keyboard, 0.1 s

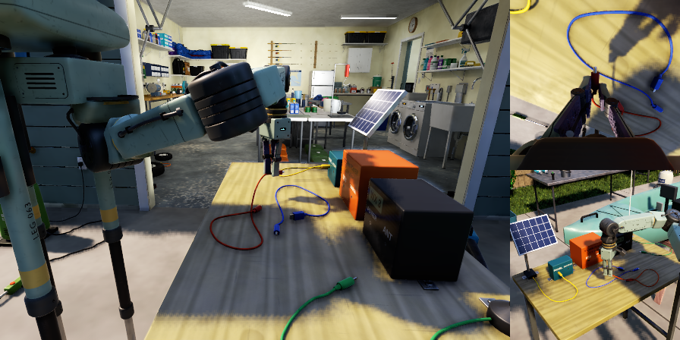R 54 233 767, -1 100 -1, 46 0 -89, 11. Base. Camera 1118, 0 29 96, 100 -1 0

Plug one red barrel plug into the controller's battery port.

> d15 f1 w16 e4 x11
